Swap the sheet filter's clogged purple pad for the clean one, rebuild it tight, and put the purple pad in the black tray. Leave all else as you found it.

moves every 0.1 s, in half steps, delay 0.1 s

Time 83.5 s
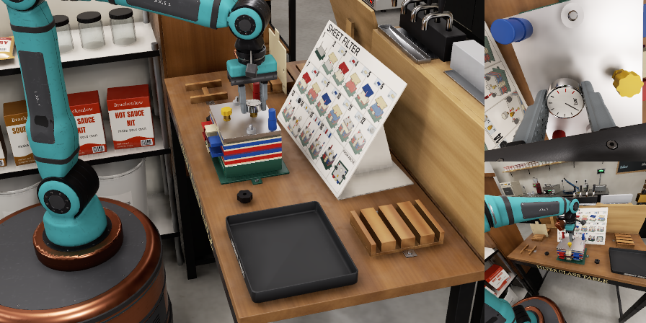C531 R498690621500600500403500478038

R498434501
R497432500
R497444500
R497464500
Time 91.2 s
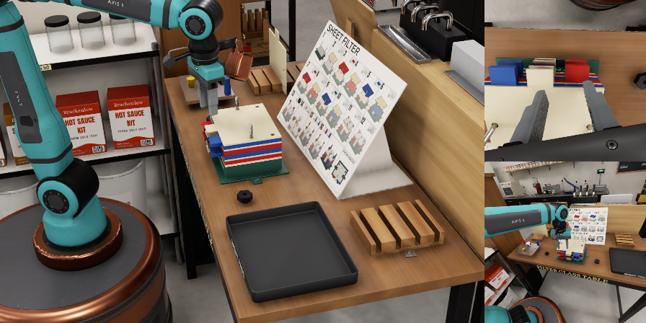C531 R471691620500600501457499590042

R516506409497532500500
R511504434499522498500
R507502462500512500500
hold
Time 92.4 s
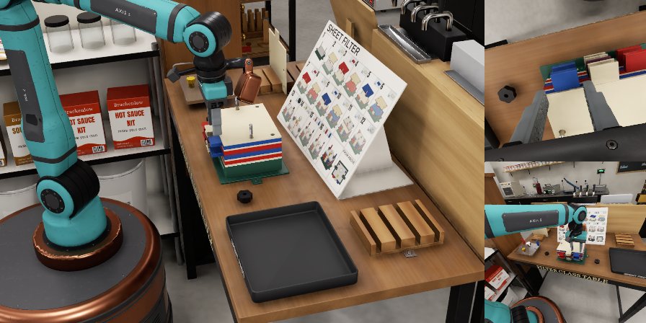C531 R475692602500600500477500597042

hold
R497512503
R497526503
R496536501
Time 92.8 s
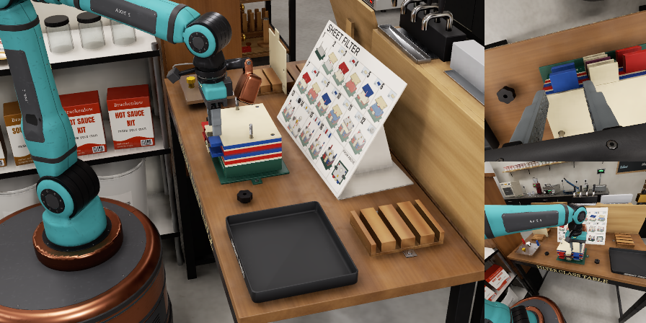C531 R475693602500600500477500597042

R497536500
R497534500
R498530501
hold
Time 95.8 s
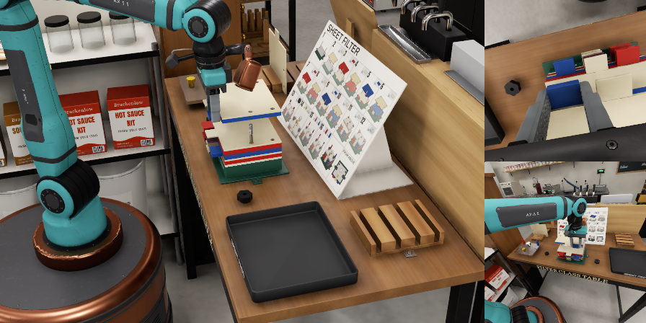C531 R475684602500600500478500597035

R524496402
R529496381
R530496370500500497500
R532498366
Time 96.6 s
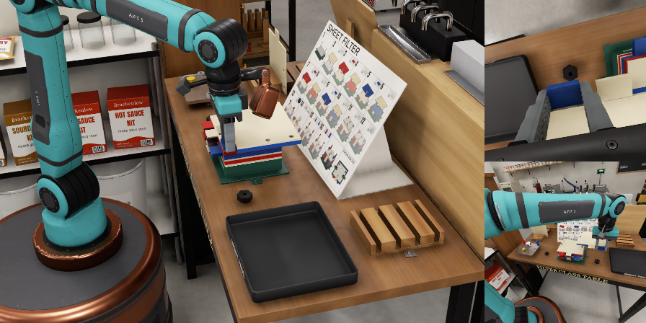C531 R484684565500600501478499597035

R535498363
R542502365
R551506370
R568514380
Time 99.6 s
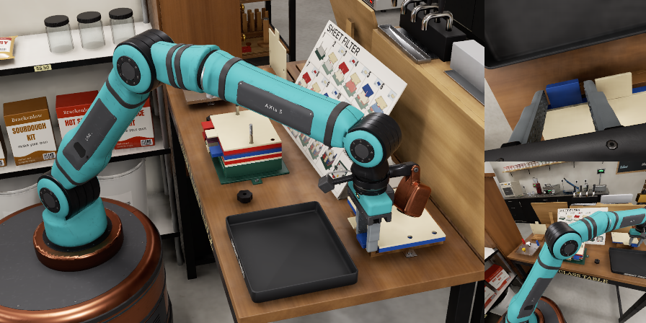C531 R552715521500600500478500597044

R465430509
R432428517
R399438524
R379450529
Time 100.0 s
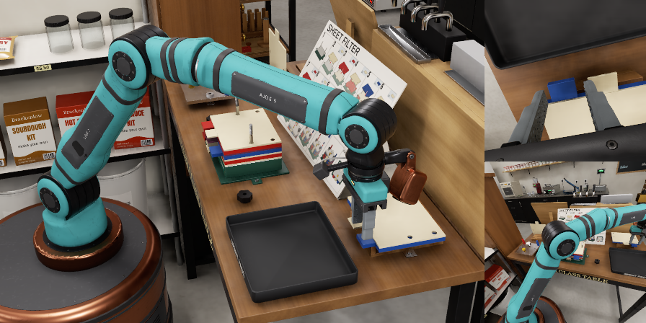C531 R548707522500600500478500597044

R369460532
R367466539
R368468546
R371470559500500500497
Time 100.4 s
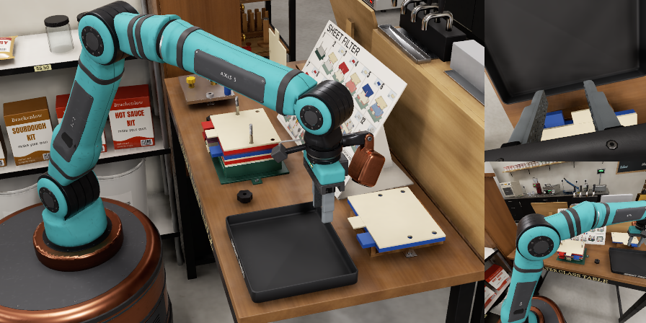C531 R527699526500600500478500597044

R378474573
R387478586
R399482597
R409486609
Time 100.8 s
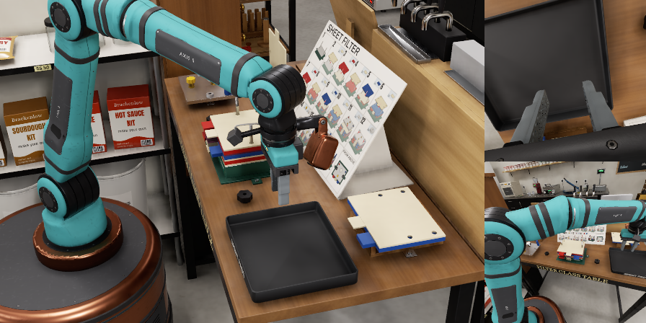C531 R507696537501600500478500597041

R423490618
R433494627
R443498632
R449500633
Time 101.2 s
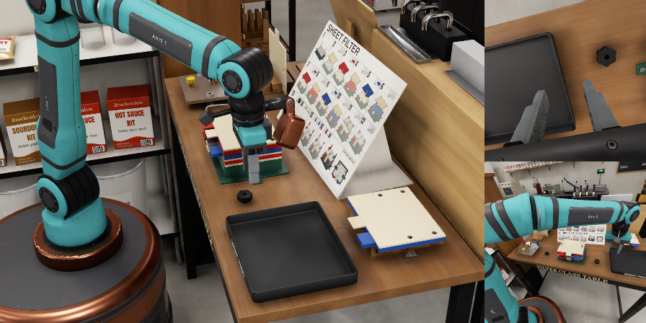C531 R494694556501600500478501597041

R450500634
R453500634
R451500636
R453500634
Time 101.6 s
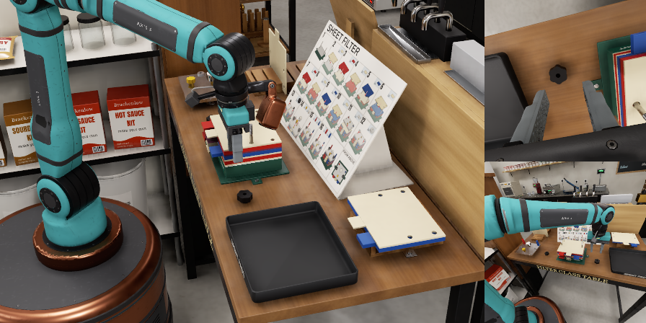C531 R486695578500600499478501597041

R451500636
R451500636
R453500637
R454500633
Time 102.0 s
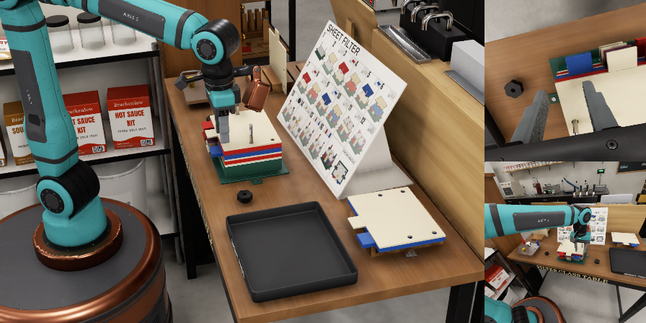C531 R478695600500600499478501597041

R458500625
R462500608
R470500582
R479500555
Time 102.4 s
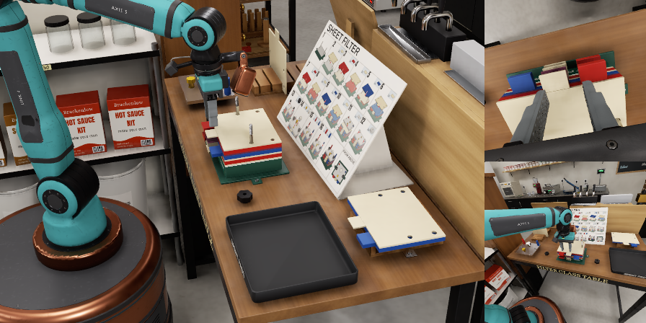C531 R471695620500600499478501597041

R489498530
hold
hold
hold
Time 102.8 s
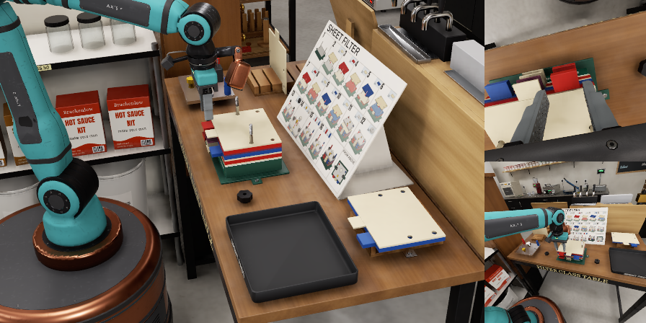C531 R469696627500600500478501597041

hold
R497512500
R498526501
R500536500500502500500
R500538500
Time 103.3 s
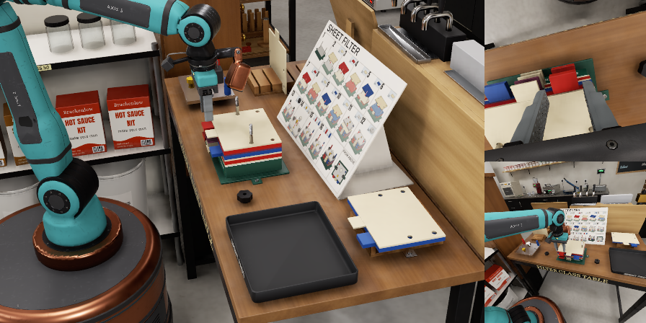C531 R469697628500600500478500597041

R497534500
R497530500
R497520500
hold
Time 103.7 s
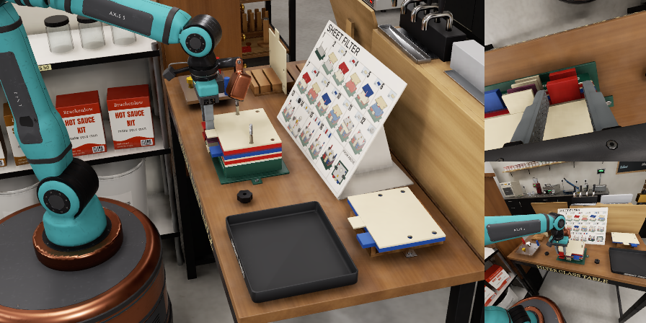C531 R469704628500600500478500598041

hold
hold
R497498500500500500460
hold
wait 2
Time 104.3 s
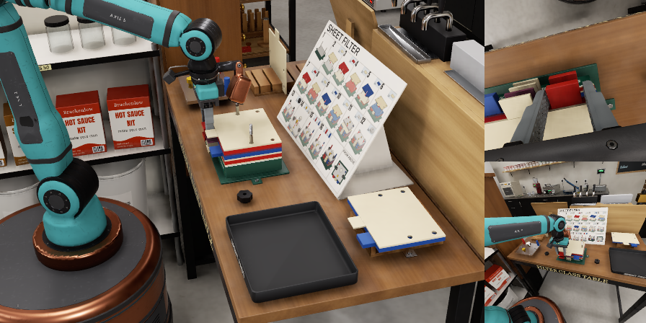C531 R469705628500600500478500598041

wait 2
R500496500
R500488500
R498478501
R497470500
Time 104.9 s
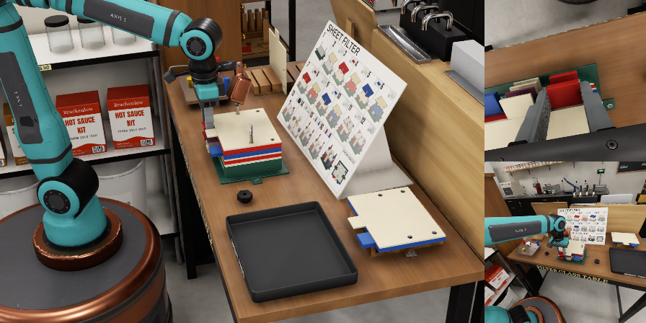C531 R469705628500600500478500598035

R497464500
R497456500
R500446500
R500432500
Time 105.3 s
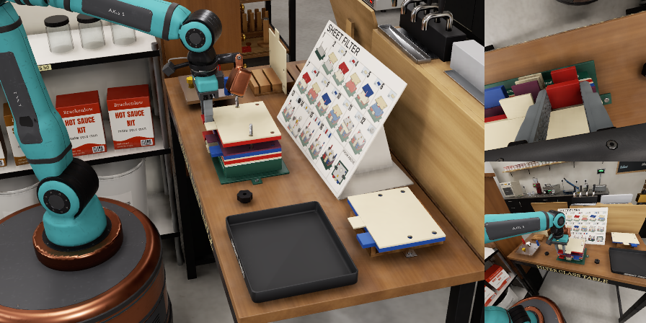C531 R469699628500600500478500598035

R500424500
R497426500
R497438500
R497458500
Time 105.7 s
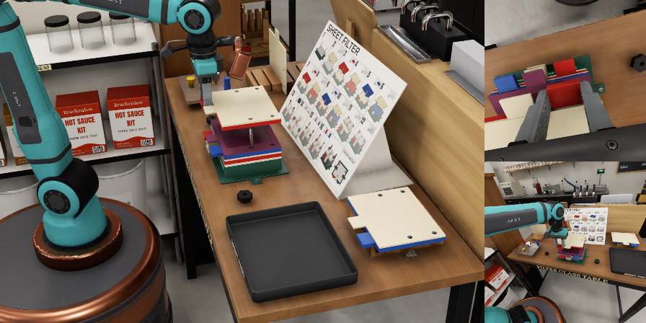C531 R469687628500600500478500598035

hold
hold
hold
hold
R503496482
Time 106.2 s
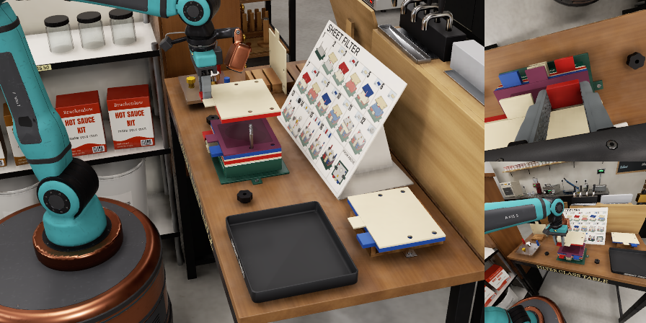C531 R469684628499600500478500598035

R508496461
R517498429
R523498405
R528498383497500497500
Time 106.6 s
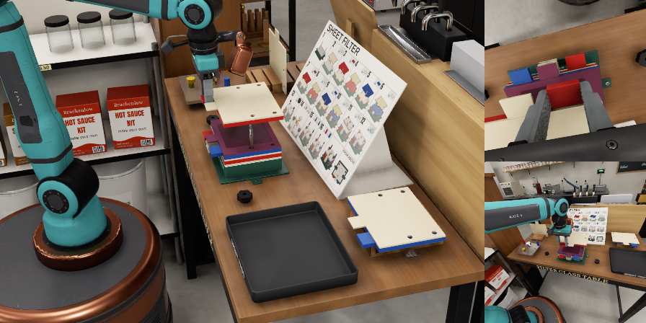C531 R471684620499600501478499598035

R530496370
R532496363
R533496362
R533496362
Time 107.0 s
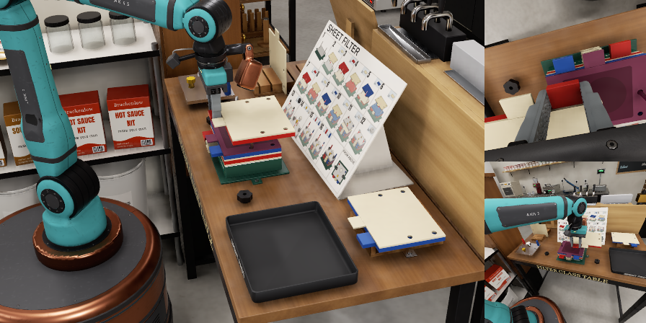C531 R476684600500600500479500598035

R533496362
R533496362499498498500
R535498363
R542500365
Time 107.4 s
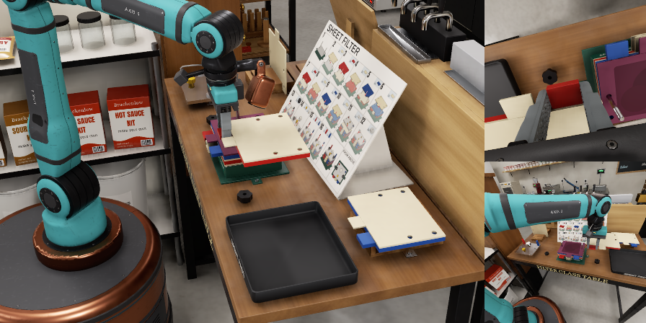C531 R482684577500600501478499598035

R551504370
R568510380
R581516392
R597524410
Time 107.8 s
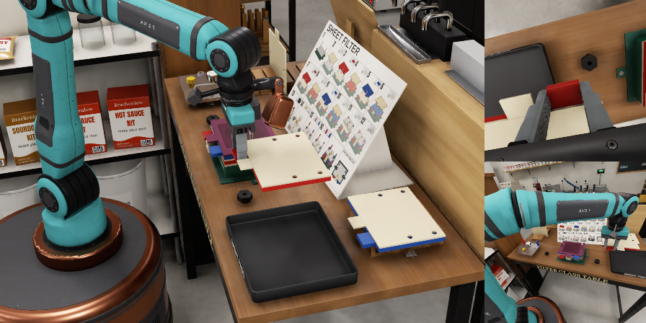C531 R491685556500600501478499598035

R610530428
R621536453
R627540472
R630542490
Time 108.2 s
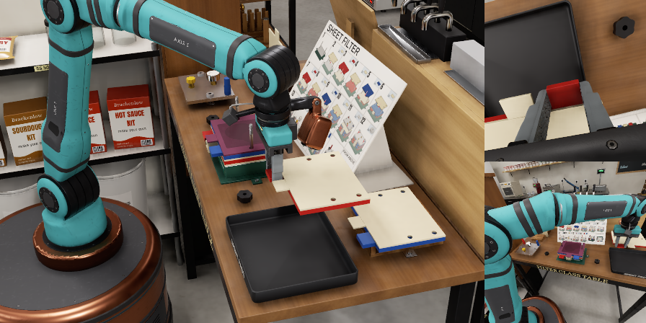C531 R510691545500600500478500598035

R630542503
R625542510
R617540512
R596534509
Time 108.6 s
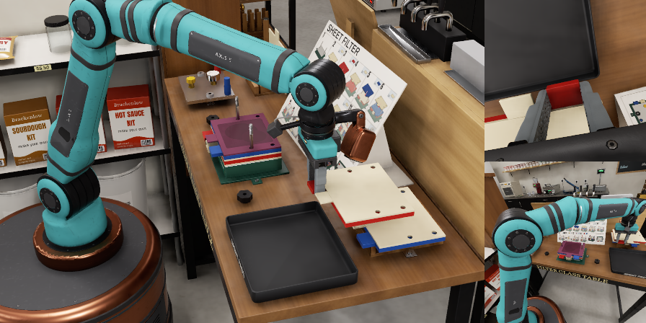C531 R531699544500600500478500597035

R573528508
R548524506
R531522505
R520524504
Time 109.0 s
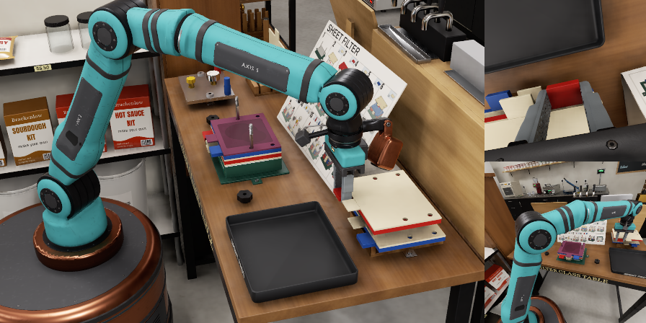C531 R543704546500600500478500597035

R513526502
R507528502
R503528500
R500518500
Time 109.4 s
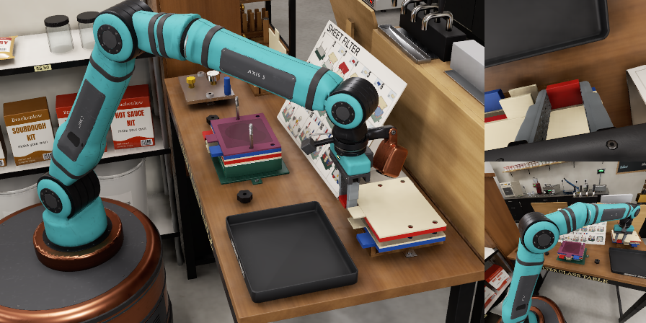C531 R546709546500600500478500597035

R498508501500500500510
R498500501500500500509
hold
hold
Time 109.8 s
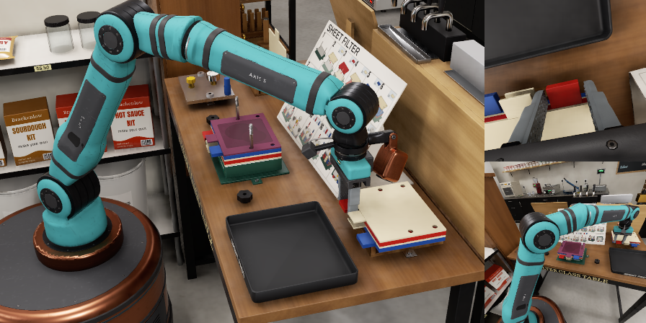C531 R546711546500600500478500597044

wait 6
R497494500
hold
hold
hold
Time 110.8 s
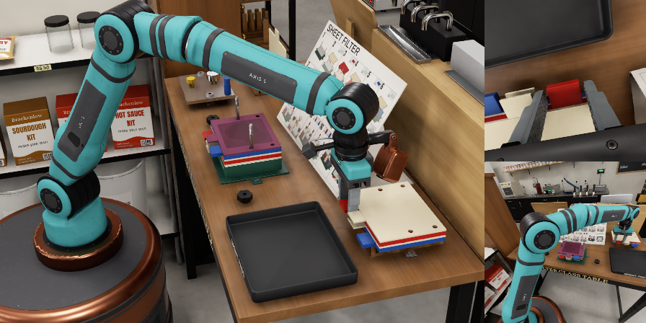C531 R546711546500600500478500597044

hold
R497474503
R491452502
R467434505
R436432508
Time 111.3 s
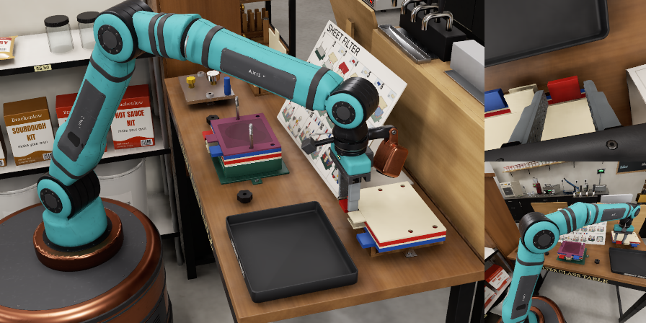C531 R545707546500600500478500597044

R401444512
R378458516
R367468521
R365474525
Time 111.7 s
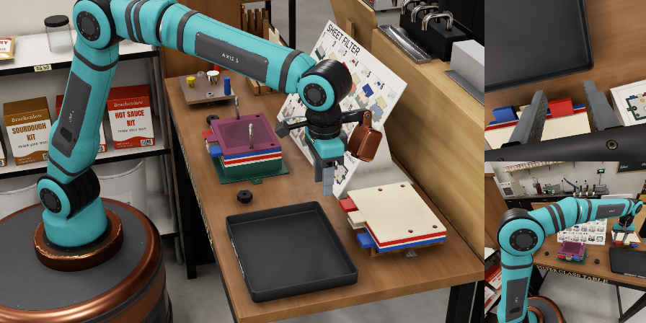C531 R530699548500600500478500597044

R367478537
R371482550500500500497
R378484564
R386488579
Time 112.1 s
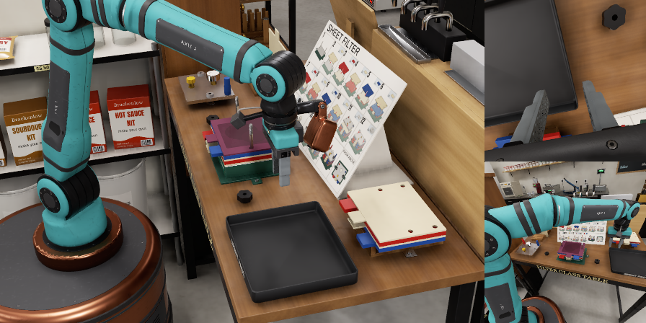C531 R508696554501600500478500597041

R397492592
R407496603
R420500612
R430504620
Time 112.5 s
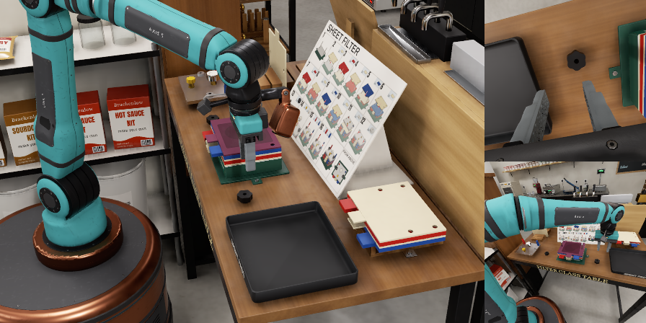C531 R492695569501600500478500597041

R439506625
R445508628
R446508630
R448508628
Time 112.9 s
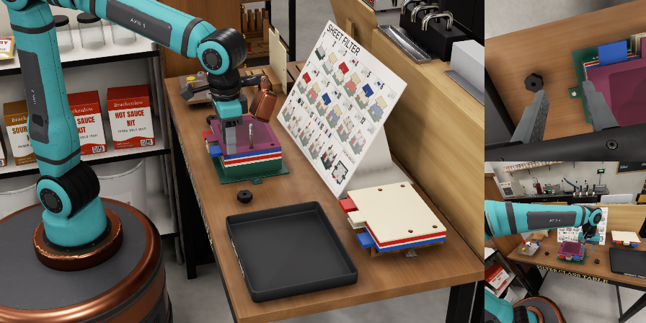C531 R482696589500600500478500597041

R448506623
R453506613
R463504588
R473502563
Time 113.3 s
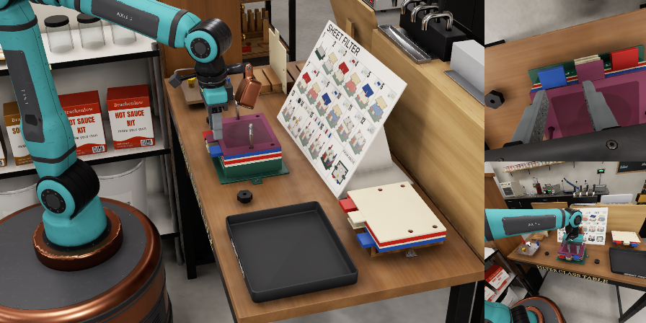C531 R474698609500600499478501597041

R486500536
hold
hold
R497498503
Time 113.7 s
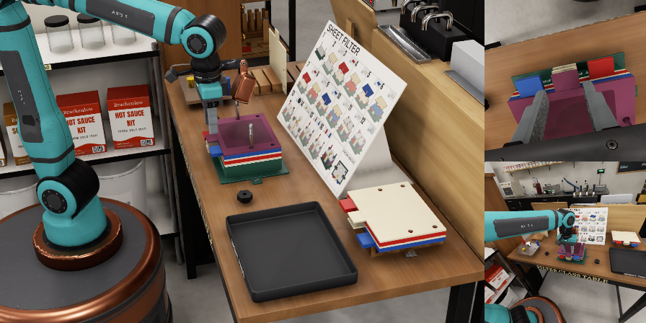C531 R472698615500600500478500597041

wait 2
R497516500
R496532501500502500500
R497542503
R498540501
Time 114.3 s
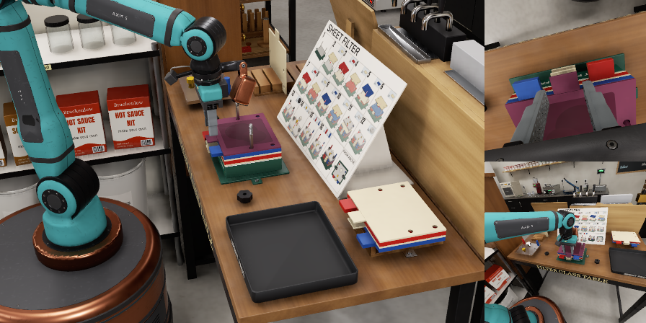C531 R471701615500600500478500598041

R498528501
hold
hold
hold
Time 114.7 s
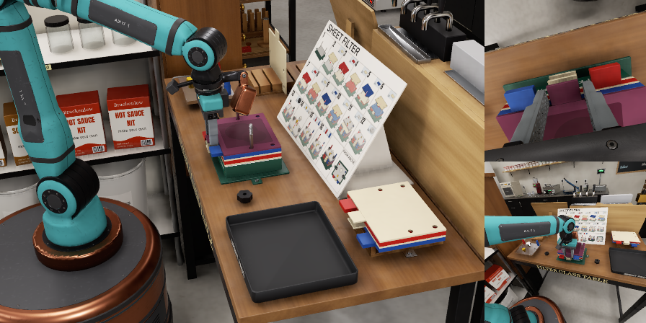C531 R472706615500600500479500598041

hold
R497498500500500500460
hold
hold
hold
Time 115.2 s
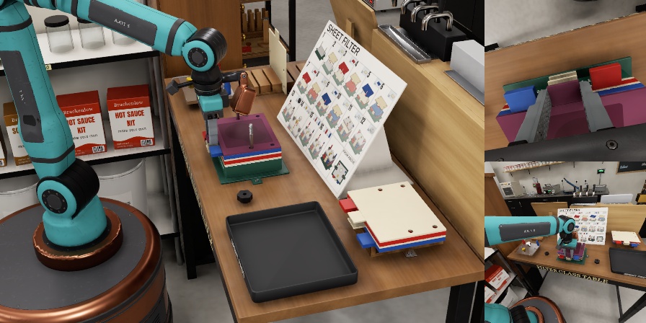C531 R472706615500600500479500598035

R498492501
R498482501
R498474501
R497468500
R497460500
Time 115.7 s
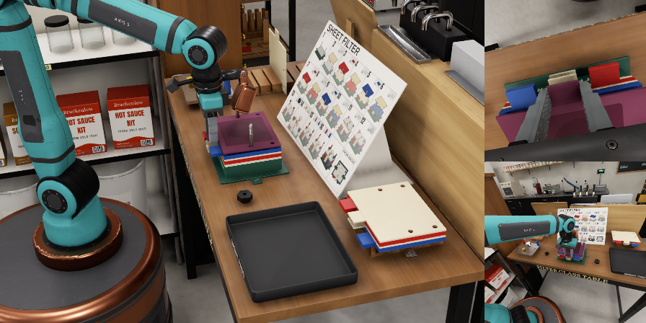C531 R472705615500600500479500598035

R497452500
R497438500
R497426500
R498424501
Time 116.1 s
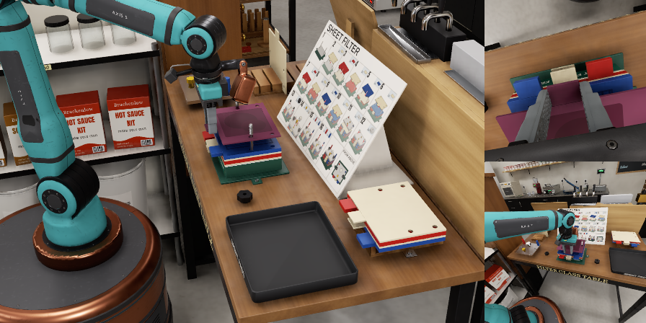C531 R472697615500600500479500598035

R498430501
R498450501
R497470500
hold
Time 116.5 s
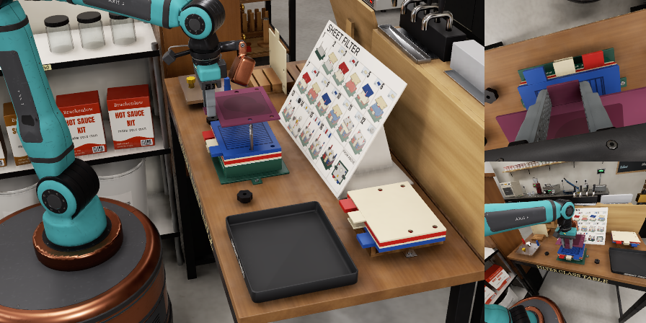C531 R471686615500600500479500598035

hold
hold
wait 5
R504498480
R509498455
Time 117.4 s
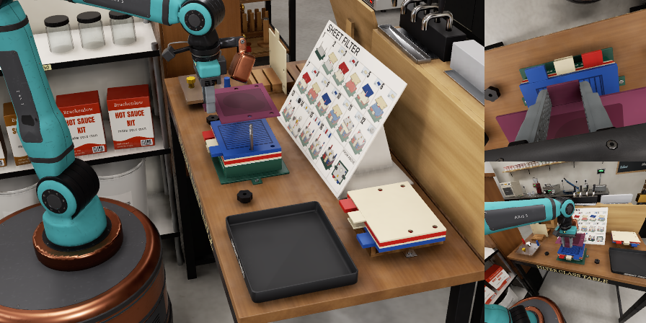C531 R471685615500600500479500598035

R518500420
R524498397
R528498377
R530498367
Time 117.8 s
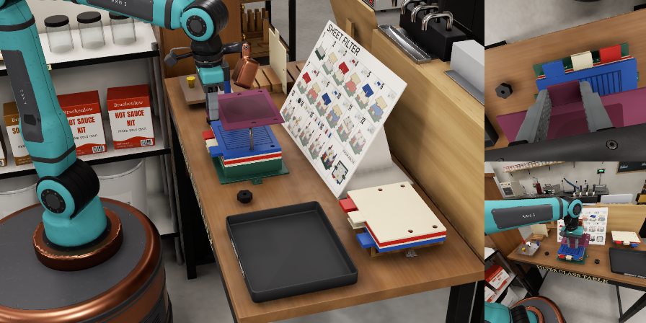C531 R474685605500600501479499598035

R530498362
R530498362
R530502362
R532506363
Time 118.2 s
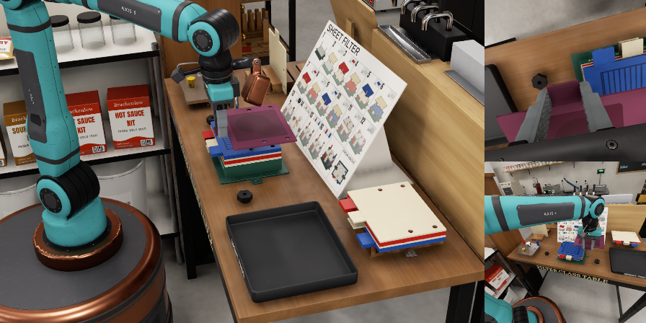C531 R480685583500600501479499598035

R530516365
R530526367
R529538369
R530548373497498500500
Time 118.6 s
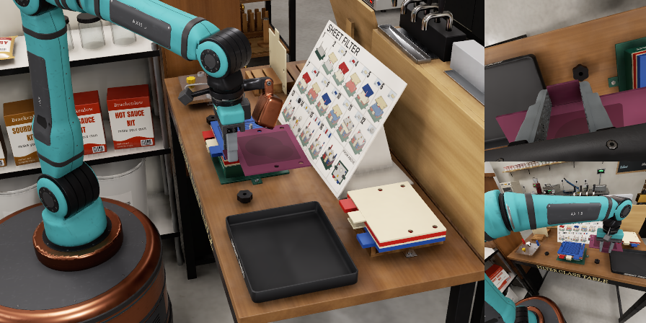C531 R485688560500600501479499598035

R528560377
R526566381
R526572384
R526574387
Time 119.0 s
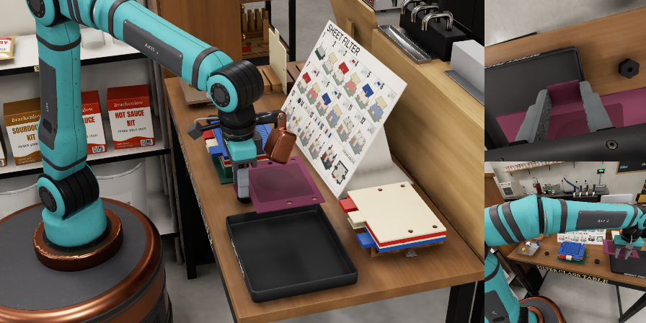C531 R490697540500600500478499598035

R524582400499498498500
R520586416
R511578445
R505564472
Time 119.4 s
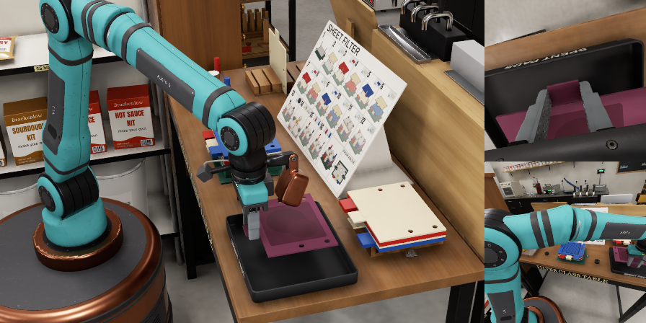C531 R495711522500600500477500597035

R501550489
R499538498
R498524501
R498510501500500500513
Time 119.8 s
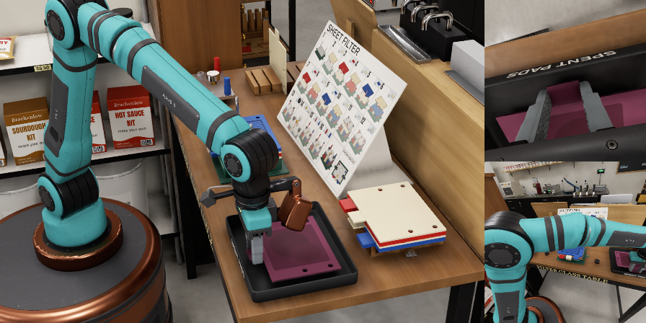C531 R496720519500600500477500597035

hold
hold
hold
R498474501
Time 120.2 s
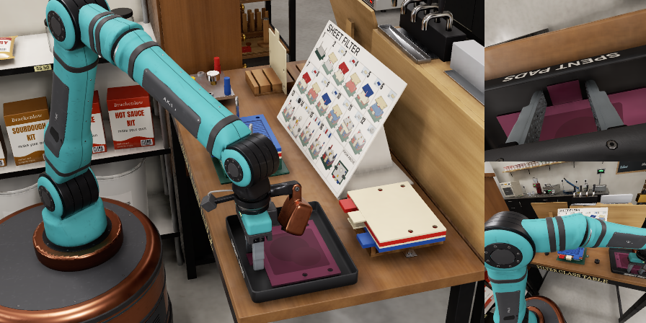C531 R496722519500600500477500597048

R498448504
R495414518
R491394535
R486386557
